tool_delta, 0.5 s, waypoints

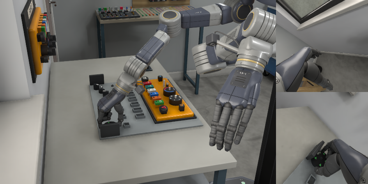R -111 643 1011, 0 100 0, -91 0 -41, 34, tips 15 12 124, 15 80 126, 7 43 74, -10 40 66, -22 39 59. L 191 391 598, 0 100 0, 58 0 82, 96, tips 15 12 123, 21 -106 124, 4 -106 125, -13 -107 122, -28 -104 102. Base. Camera 673, 0 45 90, 100 1 0

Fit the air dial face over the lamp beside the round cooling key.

R495492467499500494483t501523497i502478496m500500495r500500494l502500496 L500500500500500500500 B500500500
